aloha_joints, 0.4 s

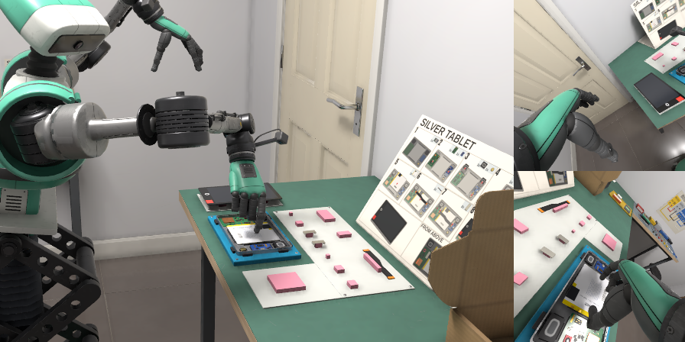R joints 115 37 -114 102 84 -106 151, 492 -212 892, -2 3 -100, -1 -100 -3, 38, tips 16 12 115, 15 85 121, 6 44 75, -10 40 66, -21 39 59. L joints 116 65 -58 126 -90 105 -122, 400 208 1166, 0 0 -100, -100 0 0, 96, tips 15 12 123, 21 -106 124, 4 -106 125, -13 -107 122, -28 -104 102. Torso joints 208. Base. Camera 83 -1512 1494, 29 90 -33, 96 -29 3
[2.021, 1.140, -1.020, 2.195, -1.567, 1.834, -2.127, 1.00, 0.015, 0.012, 0.123, 0.021, -0.106, 0.124, 0.004, -0.106, 0.125, -0.013, -0.107, 0.122, -0.028, -0.104, 0.102, 2.006, 0.645, -1.983, 1.774, 1.459, -1.844, 2.633, 0.39, 0.016, 0.012, 0.115, 0.015, 0.085, 0.121, 0.006, 0.044, 0.075, -0.010, 0.040, 0.066, -0.021, 0.039, 0.059, 0.208, 0.000, 0.000, 0.000]

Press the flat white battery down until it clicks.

[2.021, 1.140, -1.020, 2.195, -1.567, 1.834, -2.128, 1.00, 0.015, 0.012, 0.123, 0.021, -0.106, 0.124, 0.004, -0.106, 0.125, -0.013, -0.107, 0.122, -0.028, -0.104, 0.102, 2.000, 0.646, -1.966, 1.786, 1.467, -1.830, 2.651, 0.32, 0.015, 0.017, 0.108, 0.016, 0.079, 0.111, 0.006, 0.044, 0.074, -0.010, 0.040, 0.066, -0.021, 0.039, 0.059, 0.208, 0.000, 0.000, 0.000]
